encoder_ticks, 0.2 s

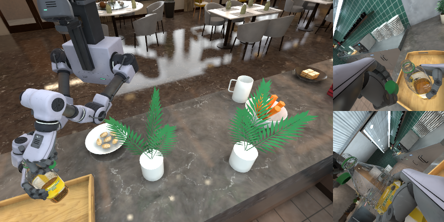R joints 43 -16 66 62 -58 21, 678 111 222, -16 99 -6, 99 16 3, 72, tips 15 3 124, 25 92 125, 5 89 126, -15 90 121, -38 94 107. L joints 67 -11 78 -6 -108 -1, 670 175 356, 0 0 -100, -99 11 0, 29, tips 16 -21 125, 22 -66 125, 5 -64 125, -12 -43 55, -28 -40 51. Torso joints 409. Base. Camera 893 659 883, -72 -19 -66, -23 97 -2
2532,1864,2801,2757,1386,2289,72,15,3,124,25,92,125,5,89,126,-15,90,121,-38,94,107,2807,1921,2940,1977,818,2034,29,16,-21,125,22,-66,125,5,-64,125,-12,-43,55,-28,-40,51,409,0,0,2048

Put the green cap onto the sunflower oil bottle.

2543,1868,2739,2808,1414,2221,58,18,46,118,23,70,125,5,68,123,-15,83,121,-39,92,108,2807,1922,2939,1978,819,2034,14,18,-43,119,21,-55,122,5,-54,121,-12,-43,56,-27,-40,51,409,0,0,2048
